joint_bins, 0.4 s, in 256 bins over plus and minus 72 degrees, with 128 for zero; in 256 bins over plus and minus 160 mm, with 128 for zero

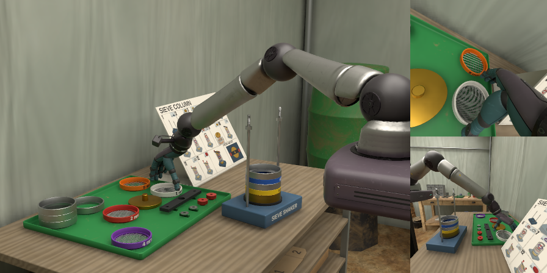R joints 30 81 30 51 -66 23 42, 762 -208 41, 0 0 -100, 94 -34 0, 96, tips 15 -18 120, 21 111 121, 4 112 123, -13 113 119, -27 105 102. Torso joints 775. Base. Camera -113 1058 551, 48 -84 -23, -87 -50 0

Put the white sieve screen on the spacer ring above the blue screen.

127 130 126 127 128 126 129 223 128 140 132 128 115 131 128 115 130 128 115 131 128 115 135 128 128 128 128
